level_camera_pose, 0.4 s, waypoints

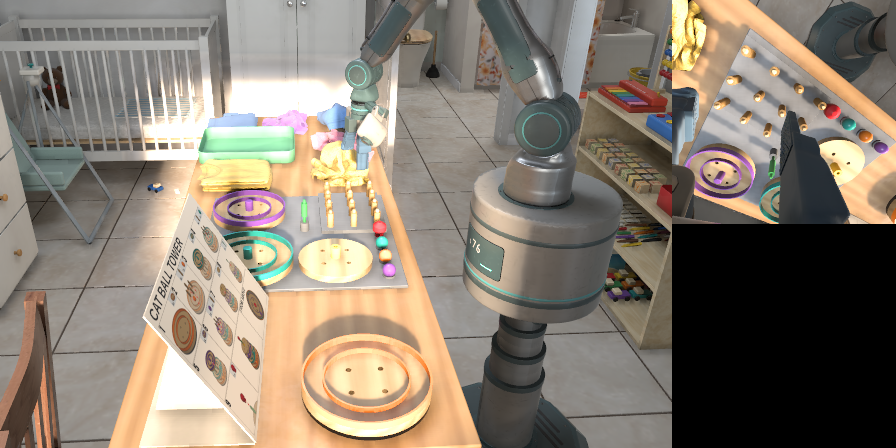R 75 660 1573, 0 100 0, 37 0 -93, 90. Base. Camera 823, 0 47 88, 100 -1 0
R519665643500600500537500407090 B500500500

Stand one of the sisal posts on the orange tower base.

R519679643500600500537500407090
